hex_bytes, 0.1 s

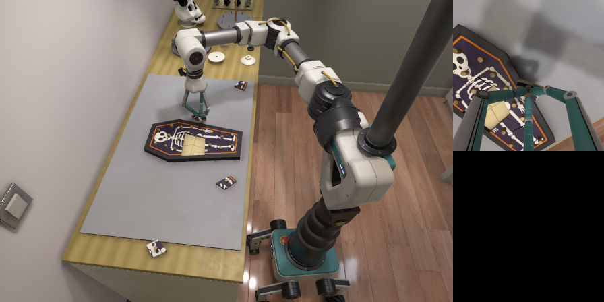R -115 843 817, 0 100 0, 96 0 29, 6, tips 0 -9 198, 8 4 198, -8 5 198. Base. Camera 920, 0 80 60, 100 1 0

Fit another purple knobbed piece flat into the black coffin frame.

7957498057E77F95ADE0B8008267F37DA7F37E68267F37E6800800800
